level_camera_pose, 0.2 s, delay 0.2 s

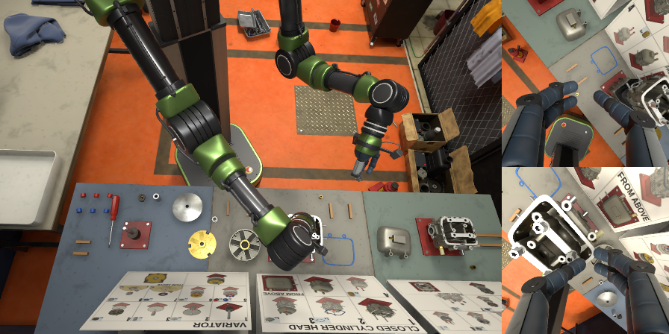R 150 826 146, 0 100 0, -60 0 -80, 10, tips 0 -8 141, 12 19 147, -12 19 147. L 364 766 329, 19 93 -32, -67 -12 -73, 21, tips 0 20 146, 12 -18 146, -12 -18 146. Base. Camera 1080, 4 91 41, 100 -4 0
R537706286500600500440500420010t500500500i500500500m500500500 L591692332519593468433488427021t500500500i500500500m500500500 B500500500

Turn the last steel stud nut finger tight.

R535707285501600500441501419055t500456507i500501500 L592692332518593468433488427021t500499499m500500501 B500500501
